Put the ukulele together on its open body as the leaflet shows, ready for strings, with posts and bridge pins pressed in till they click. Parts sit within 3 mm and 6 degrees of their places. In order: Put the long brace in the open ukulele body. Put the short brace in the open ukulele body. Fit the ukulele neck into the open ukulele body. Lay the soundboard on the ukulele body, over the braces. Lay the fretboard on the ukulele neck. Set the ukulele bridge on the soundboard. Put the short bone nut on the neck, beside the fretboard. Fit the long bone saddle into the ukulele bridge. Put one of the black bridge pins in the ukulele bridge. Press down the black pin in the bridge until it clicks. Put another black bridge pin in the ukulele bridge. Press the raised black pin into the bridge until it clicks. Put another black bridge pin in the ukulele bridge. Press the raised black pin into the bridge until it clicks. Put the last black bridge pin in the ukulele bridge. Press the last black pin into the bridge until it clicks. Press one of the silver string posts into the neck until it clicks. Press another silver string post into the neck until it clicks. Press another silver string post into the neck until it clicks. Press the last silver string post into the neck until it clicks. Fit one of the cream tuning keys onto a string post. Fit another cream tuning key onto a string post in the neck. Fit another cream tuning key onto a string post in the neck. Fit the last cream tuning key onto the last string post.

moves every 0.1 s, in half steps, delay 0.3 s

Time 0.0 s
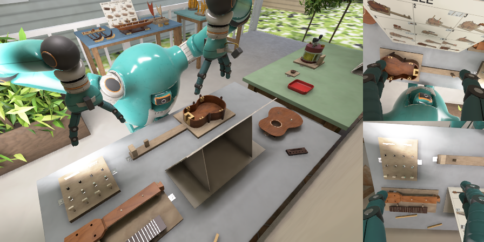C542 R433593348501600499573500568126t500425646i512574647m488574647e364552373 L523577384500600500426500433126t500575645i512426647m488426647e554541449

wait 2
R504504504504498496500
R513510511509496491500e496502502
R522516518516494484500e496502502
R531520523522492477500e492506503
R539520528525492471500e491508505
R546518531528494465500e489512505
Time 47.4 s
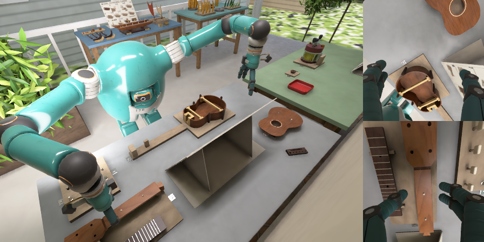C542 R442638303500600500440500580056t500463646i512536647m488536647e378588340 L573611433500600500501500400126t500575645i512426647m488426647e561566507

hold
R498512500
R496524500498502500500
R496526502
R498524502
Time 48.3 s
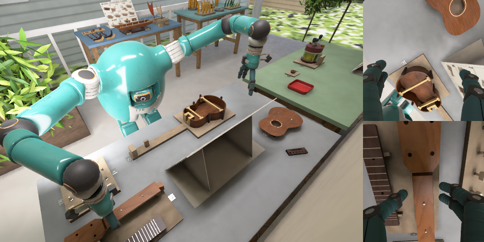C542 R441645303500600499440500580056t500463646i512536647m488536647e376591341 L573611433500600500501500400126t500575645i512426647m488426647e561566507

hold
Rt500504500i500495500m500496500
Rt500505500m500495500
Rt500505500i500495500m500495500
Rt500506500i500494500m500495500
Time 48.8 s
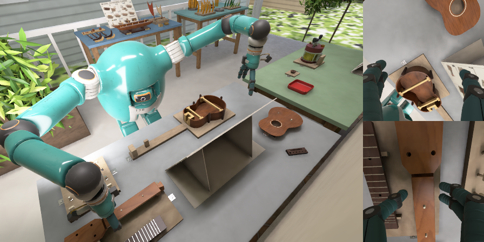C542 R441646303500600499440500580056t500463646i512536647m488536647e376592340 L573611433500600500501500400126t500575645i512426647m488426647e561566507

Rt500506500i500494500m500495500
Rt500506500i500494500m500495500
Rt500506500i500494500m500495500
Rt500506500i500494500m500495500
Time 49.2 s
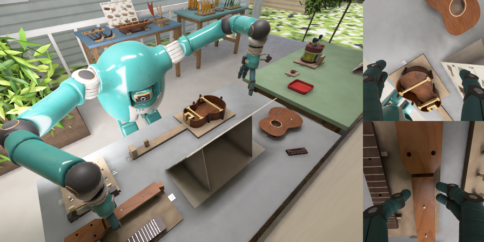C542 R441646303500600499440500580043t500469646i512529647m488530647e376592340 L573611433500600500501500400126t500575645i512426647m488426647e561566507

Rt500501500i500499500m500498500
Rt500511496i500491497m500492498
Rt500521492i500484494m500485495
Rt500528487i500478491m500479492
Rt500527488i500478492
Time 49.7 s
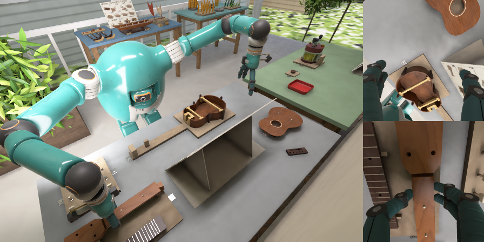C542 R441646303500600499440500580035t500474646i512525648m488526647e376592340 L573611433500600500501500400126t500575645i512426647m488426647e561566507

Rm500479493
hold
Ri500478492
hold
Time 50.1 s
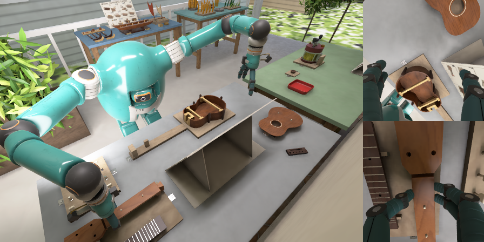C542 R441646303500600499440500580031t500476645i512524647m488524646e376592340 L573611433500600500501500400126t500575645i512426647m488426647e561566507

R500498502
R496486504e494484503
R491474513e488482503
R482470538e467482510
R473470565e449482516
R478468589e450474520
R490472608502500500500e462478516
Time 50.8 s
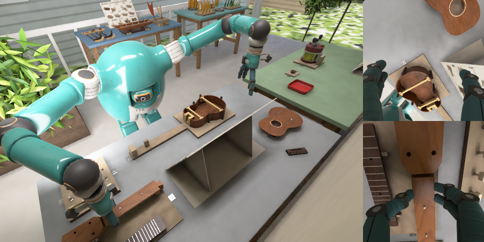C542 R440644304500600499440501580031t500476645i512524647m488524646e375590341 L573611433500600500501500400126t500575645i512426647m488426647e561566507

R509474614e481482510
R523476614e502486502
R537478612e525494491
R549480609e549498484
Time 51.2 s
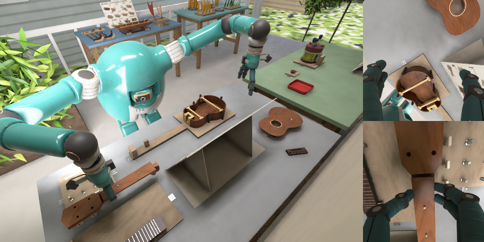C542 R436638323500600499440501580031t500476645i512524647m488524646e365585345 L573611433500600500501500400126t500575645i512426647m488426647e561566507

R555482606e566500480
R558482604e580500481
R562480602e591494484
R562484600e603494488
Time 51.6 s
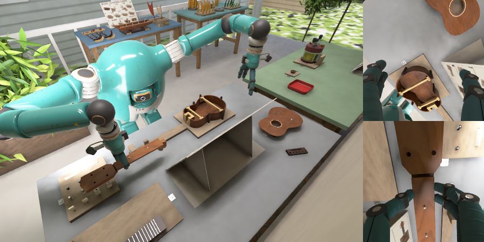C542 R443633347500600499440501580031t500476645i512524647m488524646e369583343 L573610433500600500501500400126t500575645i512426647m488426647e561565507

R564482597e610490495
R559486594e609488506
R550488581
R540492566
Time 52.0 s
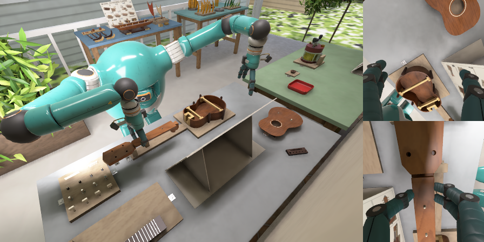C542 R456629370500600499440501580031t500476645i512524647m488524646e389582340 L573610433500600500501500400126t500575645i512426647m488426647e561566507

R527498545
R517502528
R508502513500500500500
hold
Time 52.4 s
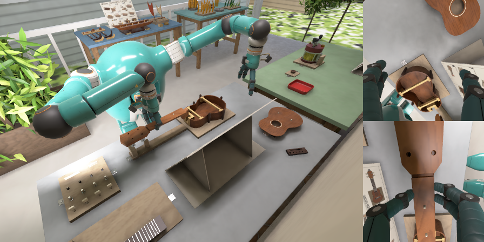C542 R467627388500600499440501580031t500476645i512524647m488524646e410580342 L573611433500600500501500400126t500575645i512426647m488426647e561566507

hold
hold
hold
R500508500502500500500
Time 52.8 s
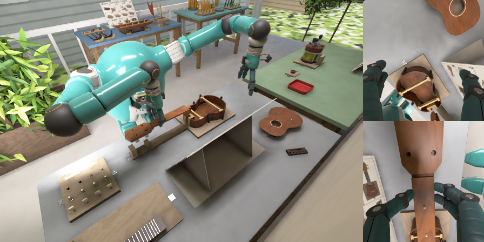C542 R470628392500600499440500580031t500476645i512524647m488524646e415580343 L573611433500600500501500400126t500575645i512426647m488426647e561566507

R500516500504500500500
R500518500
R500514500502500498500
R500508500
R500502500
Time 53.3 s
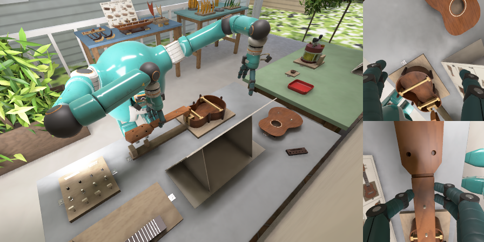C542 R470629392500600501440499580031t500476645i512524647m488524646e414582342 L573611433500600500501500400126t500575645i512426647m488426647e561566507

R500508500
R500516500
R500520500
R500520500
